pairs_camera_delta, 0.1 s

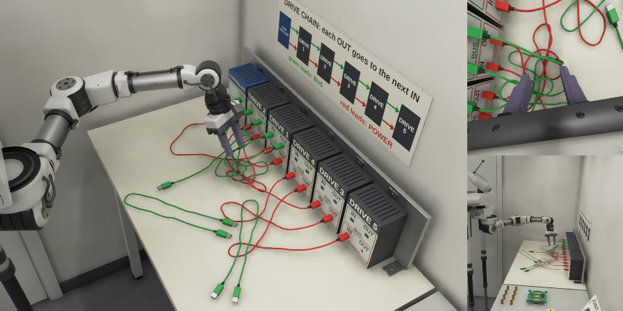R 3 -25 1404, 31 83 47, -58 56 -60, 44. Base. Camera 1053, 1 -74 -68

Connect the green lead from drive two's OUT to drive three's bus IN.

position x=-32 y=+9 z=+3 rotation rx=-0.2 ry=+15.4 rz=+14.2
